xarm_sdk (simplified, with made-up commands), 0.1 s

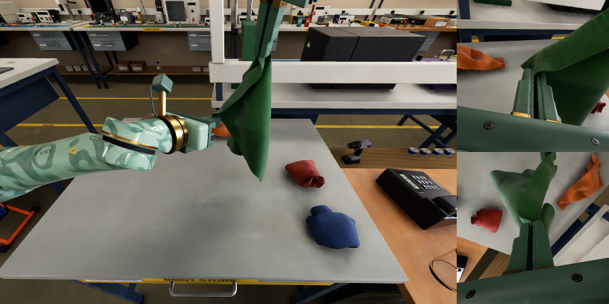R 543 -60 1195, 23 8 -97, 62 76 21, 3. L 556 34 1036, 79 -53 -32, -53 -84 7, 2. Base. Head 0 43. Camera 197 0 1269, 73 0 -68, 0 -100 0
right.set_servo_cartesian([543.1, -60.1, 1195.0, 167.9, 7.0, 139.2])
right.set_gripper_position(21)
left.set_servo_cartesian([555.8, 34.5, 1036.1, 167.2, -71.1, -20.1])
left.set_gripper_position(15)
base.move(0.0, 0.0, 0.0)
head.move(0.0, 43.1)

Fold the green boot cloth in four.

right.set_servo_cartesian([543.0, -80.9, 1186.3, 165.0, 2.1, 133.0])
right.set_gripper_position(3)
left.set_servo_cartesian([551.4, 48.8, 1055.2, 161.0, -66.5, -9.3])
left.set_gripper_position(2)
